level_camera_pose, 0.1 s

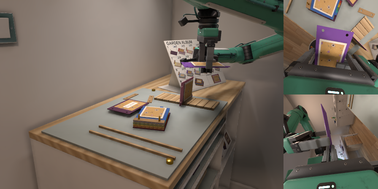R 270 131 851, -4 0 -100, 0 100 0, 4. L 231 124 814, 0 100 1, 4 -1 100, 110. Base. Camera 335, 0 29 96, 100 0 0
R568533463496500400500600500004 L558531454500600501504499600110 B500500500

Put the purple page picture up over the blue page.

R568533463496500400500600500000 L558531454500600501504499600099
